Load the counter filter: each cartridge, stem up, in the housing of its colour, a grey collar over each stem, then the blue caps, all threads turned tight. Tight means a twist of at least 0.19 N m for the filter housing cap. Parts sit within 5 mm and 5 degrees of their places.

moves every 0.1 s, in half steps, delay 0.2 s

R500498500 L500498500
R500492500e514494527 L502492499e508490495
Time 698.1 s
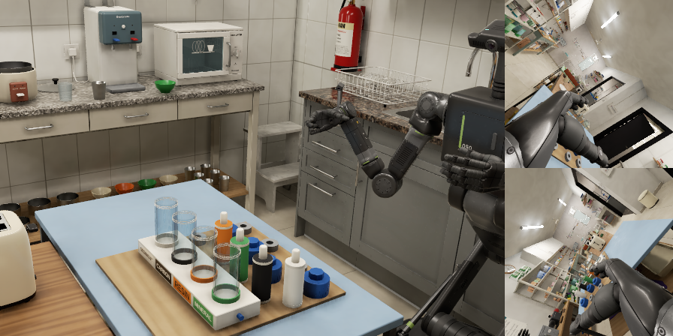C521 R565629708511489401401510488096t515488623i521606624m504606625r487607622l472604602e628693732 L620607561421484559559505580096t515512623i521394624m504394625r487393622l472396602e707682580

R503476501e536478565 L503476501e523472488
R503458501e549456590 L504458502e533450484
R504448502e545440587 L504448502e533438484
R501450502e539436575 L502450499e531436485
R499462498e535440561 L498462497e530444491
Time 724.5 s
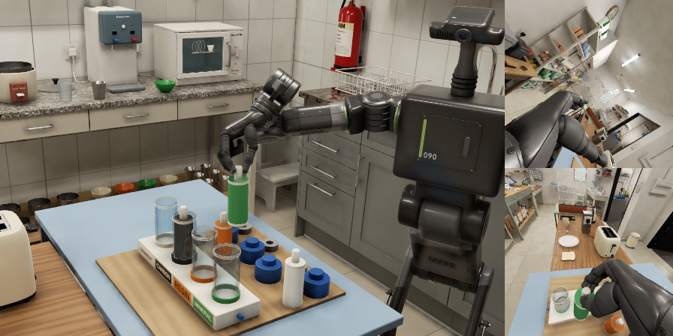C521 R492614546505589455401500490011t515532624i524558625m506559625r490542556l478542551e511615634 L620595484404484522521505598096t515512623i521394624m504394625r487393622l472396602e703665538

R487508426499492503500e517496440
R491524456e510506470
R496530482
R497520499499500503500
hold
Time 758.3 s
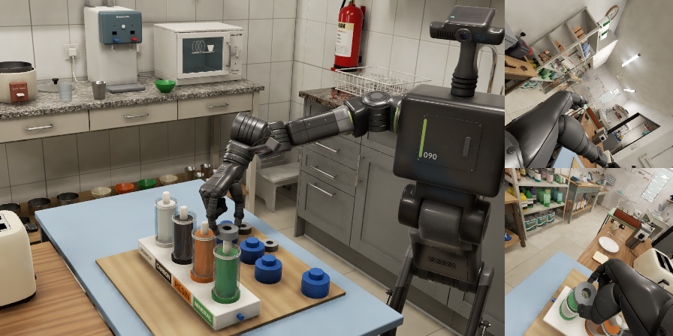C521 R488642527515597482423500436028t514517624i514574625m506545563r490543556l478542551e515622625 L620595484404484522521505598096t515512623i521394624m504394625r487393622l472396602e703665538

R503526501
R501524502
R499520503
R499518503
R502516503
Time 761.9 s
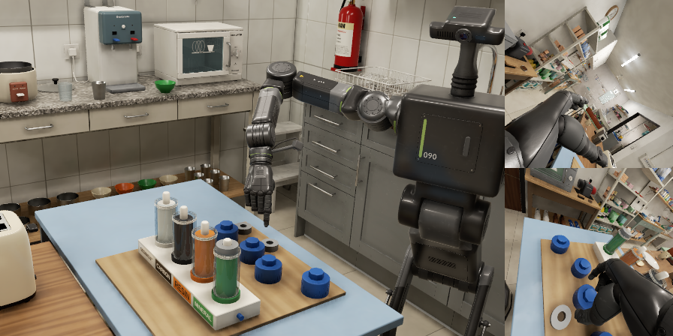C521 R515670601511599498493499400042t515508625i515586626m506544574r490540566l478539559e525590695 L620595485404484522522506598096t515512623i521394624m504394625r487393622l472396602e703665538

R502530503
R500512500
hold
hold
hold
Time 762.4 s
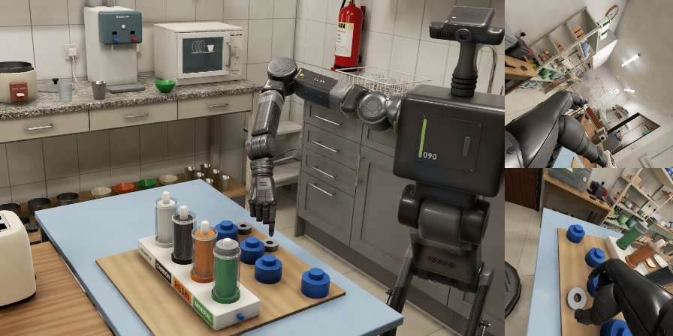C521 R516679606511599500499500400042t515508625i515586626m506544574r490540566l478539559e525592695 L620595485404484522521505598096t515512623i521394624m504394625r487393622l472396602e703665538

hold
hold
R500498496
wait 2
R502498499
hold
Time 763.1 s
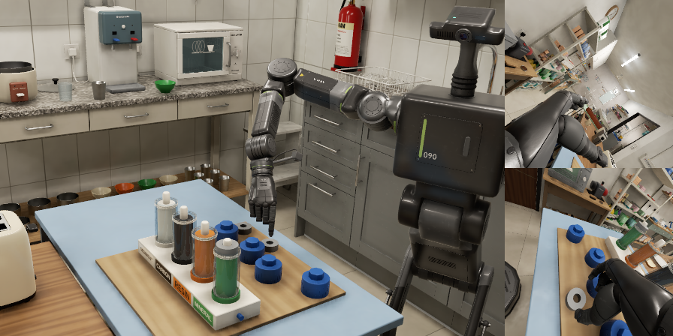C521 R516679605511599500499500400042t515508625i515586626m506544574r490540566l478539559e524592695 L620595485404484522521505598096t515512623i521394624m504394625r487393622l472396602e703665538

hold
R502512499
R502526499
R503544501
R501550502
R501548502
R500536500
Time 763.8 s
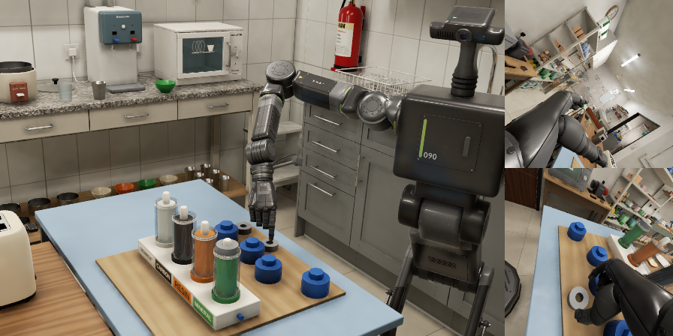C521 R516685606511599500499500400042t515508625i515586626m506544574r490540566l478539559e523596693 L620595485404484522521505598096t515512623i521394624m504394625r487393622l472396602e703665538

R500518500
R502506499
hold
hold
hold
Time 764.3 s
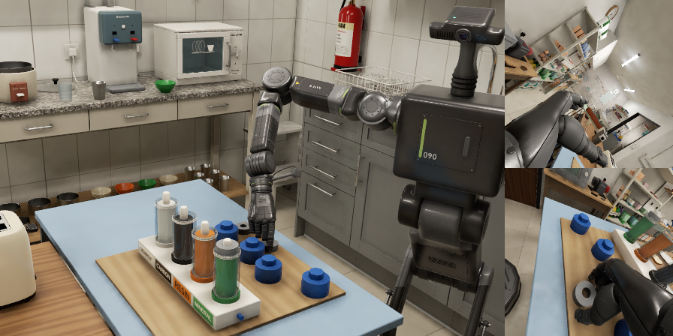C521 R516691606511599500499500400042t515508625i515586626m506544574r490540566l478539559e521599692 L620595485404484522521505598096t515512623i521394624m504394625r487393622l472396602e703665538

Rt500504500i500496500
hold
Ri500496500
Rt500503500i500495500
Rt500503500
Rt500503500i500495500
Rt500503500i500495500
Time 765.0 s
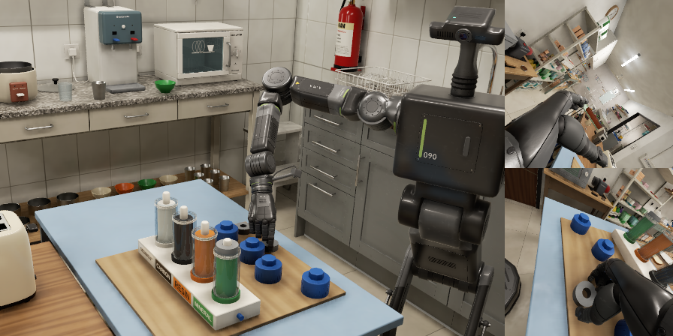C521 R516691606511599500499500400035t515512625i515580626m506544574r490540566l478539559e521599692 L620595485404484522521505598096t515512623i521394624m504394625r487393622l472396602e703665538

Rt500504500i500495500
Rt500504500i500494500
Rt501508499i501491499m500500499r500500499l501500499
Rt501518497i502482496m500500497r500500497l501500497
Rt502527494i503475493
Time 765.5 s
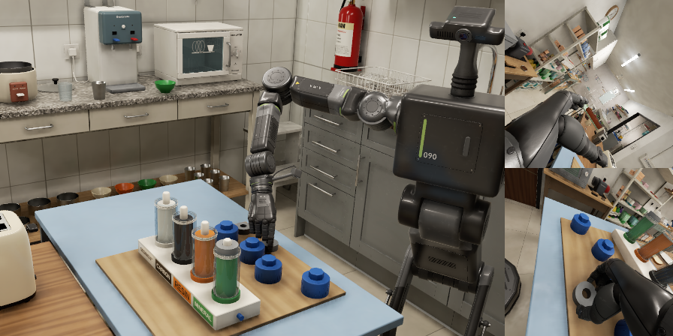C521 R516691606511599500499500400030t515514625i515576626m506544574r490540566l478539559e521599692 L620595485404484522521505598096t515512623i521394624m504394625r487393622l472396602e703665538

R502488499m500500497r500500497
R502468499t502528494i503474493m500500497r500500497l501500498
R500440500m500500497l501501498
R500412500m500500497r500500497l501501498
R496394490500502500500m500500497r500500497l500500498
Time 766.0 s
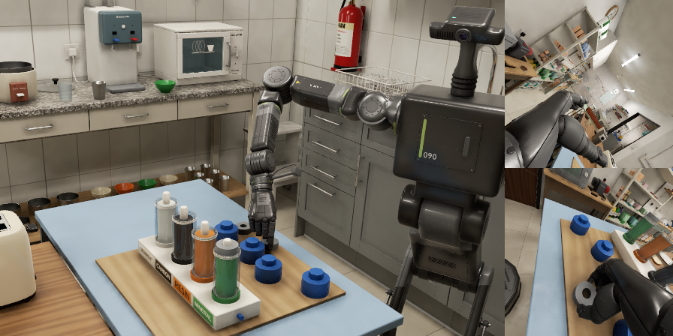C521 R516688606511599500499500400028t515516624i515574625m506544570r490540562l479539556e523595693 L620595485404484522521505598096t515512623i521394624m504394625r487393622l472396602e703665538

R484386475500506500500
R469402453500514500500m500500497r500501497l500500498
R450422430500522500500
R440442415500528500500m500500497
R434448409500530500500m500501498r500501499l500501499
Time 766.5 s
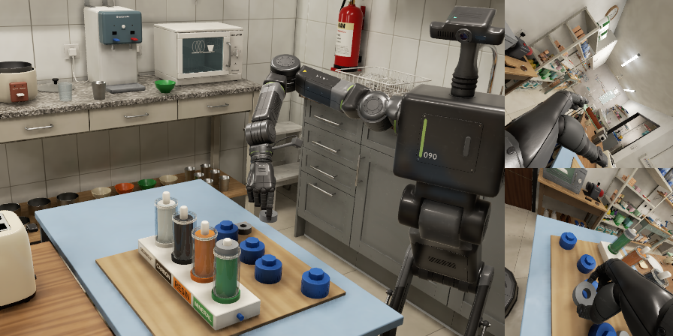C521 R512663600510599499492500400028t515516624i515574625m507544566r490540558l479540553e524592694 L620595485404484522521506598096t515512623i521394624m504394625r487393622l472396602e703665538

R434450409500532500500e456614426
R433448407500532500500
R436448408499530503500m500500499r499501499l500501499
R438448407499530503500
R439448409501530502500
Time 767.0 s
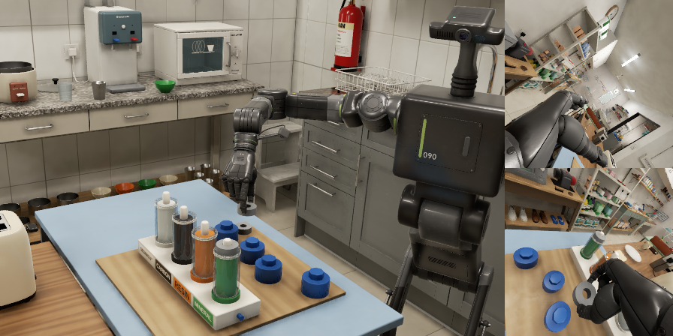C521 R496651578511599497467500406028t515516624i515574625m506545563r490541557l478541552e514617674 L620595485404484522521505598096t515512623i521394624m504394625r487393622l472396602e703665538

R439448409501530502500r500502500
R438454411501530502500
R439462413499530503500
R452486431499522503500
R472514459499512503500
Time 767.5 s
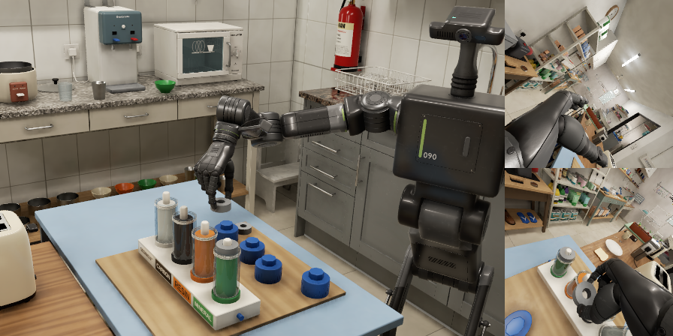C521 R480639555510599494444501417028t515516624i515574625m507545562r490543556l478542551e511622643 L620595484404484522521505598096t515512623i521394624m504394625r487393622l472396602e703665538

R489528486499506503500
R497518499499502503500
hold
hold
hold
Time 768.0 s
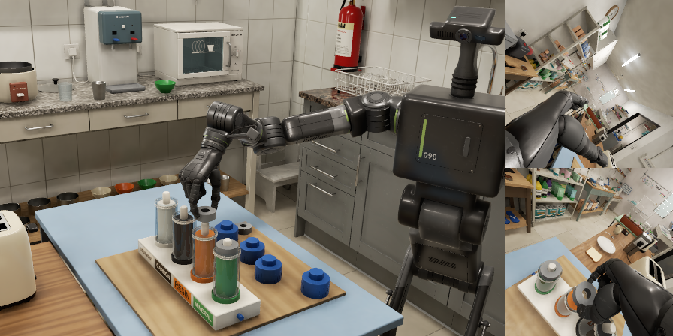C521 R474642547509599493437500423028t515516624i515574625m507545562r490543556l478542551e512623637 L620595485404484522522505598096t515512623i521394624m504394625r487393622l472396602e703665538

hold
hold
R503496505
hold
hold
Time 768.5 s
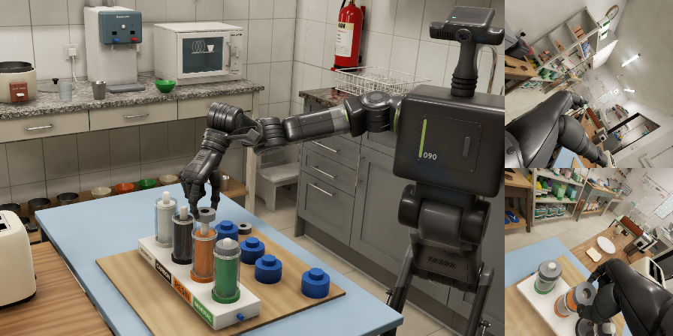C521 R474642547508599493437500422028t515516624i515574625m507545562r490543556l478542551e512623637 L620595484404484522522505598096t515512623i521394624m504394625r487393622l472396602e703665538

hold
R503508501
R502518499
R500526500
R501526502e501506509
R501524502
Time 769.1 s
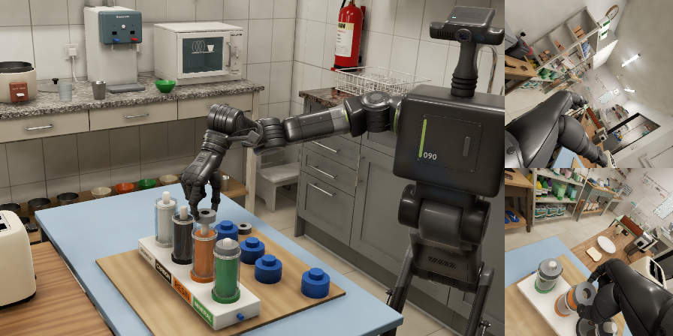C521 R474644547508599493437500422028t515516624i515574625m507545562r490543556l478542551e512624638 L620595484404484522521505598096t515512623i521394624m504394625r487393622l472396602e703665538

R501520502
R503520501
R503516501
R503508501
hold
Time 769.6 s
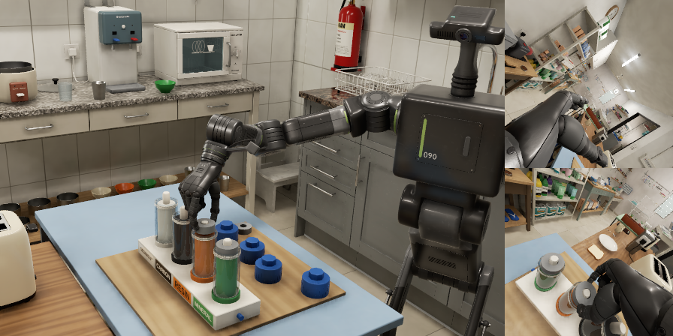C521 R474650547508599493437500422028t515516624i515574625m507545562r490543556l478542551e512626639 L620595484404484522521505598096t515512623i521394624m504394625r487393622l472396602e703665538

hold
hold
R500498500
R501494497
R501498497
R502504499
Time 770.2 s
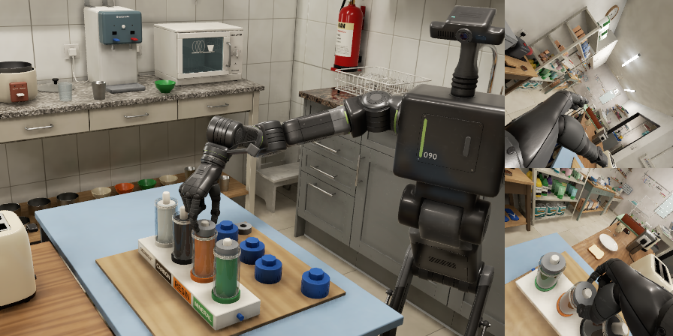C521 R474650547508599494437500422028t515516624i515574625m507545562r490543556l478542551e512626639 L620595484404484522521505598096t515512623i521394624m504394625r487393622l472396602e703665538

hold
R504500502
hold
hold
hold
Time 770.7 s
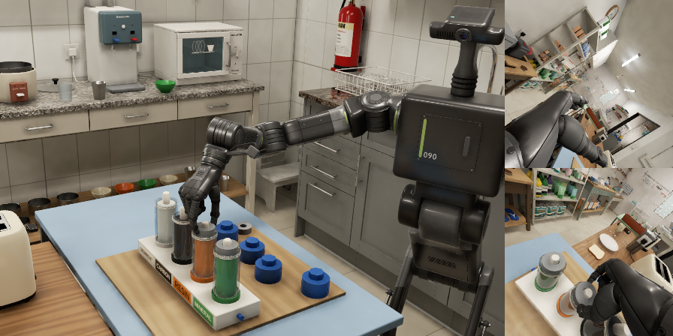C521 R474651547508599493437500422028t514516624i515574625m507545562r490543556l478542551e513626639 L620595484404484522522505598096t515512623i521394624m504394625r487393622l472396602e703665538

R501496502t502514498i502486498
Rt501500500i500499500
R503494501t500499500i500501500
Rt500498500i500501500
R503496501t499499500i500502500
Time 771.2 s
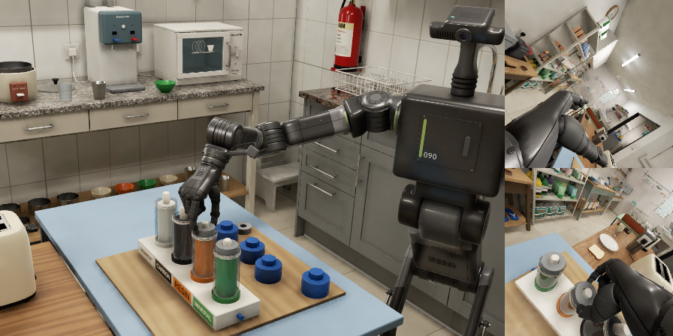C521 R474651547508599493437500422031t515514625i515576626m507545562r490543556l478542551e512626639 L620595484404484522521505598096t515512623i521394624m504394625r487393622l472396602e703665538

R501494502t500498500i500502500
R501480502t500493500i500509500m500499504r500498503l500499503
R504462507500502500500t500491500i500511500m500499506r500499503
R511444529497506499500t500493500r500498506l501498506
R516442556493512497500m500500506
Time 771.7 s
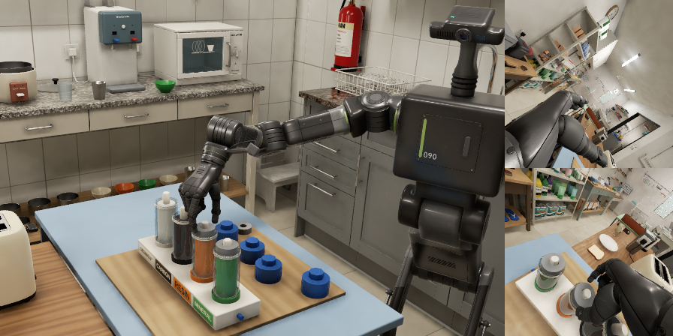C521 R474648547508599493437500423041t515508625i515584626m507544566r490542558l478541553e512625639 L620595484404484522521505598096t515512623i521394624m504394625r487393622l472396602e703665538

R522472585492520495500m500500506l500500503
R528512602491524494500r500500502l500500502
R531538610490524492500m500500503r500500502l500500502e512480645
R530544609489524493500t500501500r500500502l501499502
R529546607489524493500r500500502
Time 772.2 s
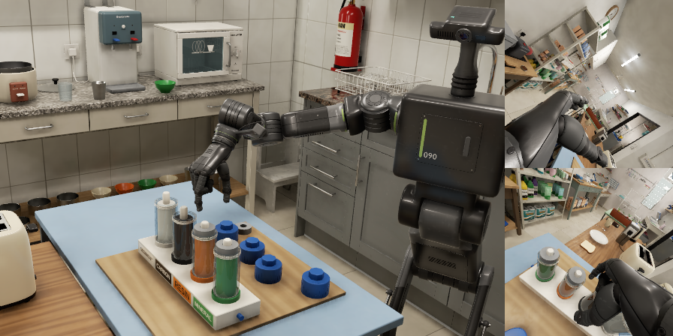C521 R480645567510598485425498434046t515505625i515588626m507544573r490541564l478539558e512622663 L620595485404484522522505597096t515512623i521394624m504394625r487393622l472396602e703665538

R532546605490524495500
R533544607491524494500r500499501
R533544607490524492500
R530544606490526492500e557380558
R529544607489526493500e557414547
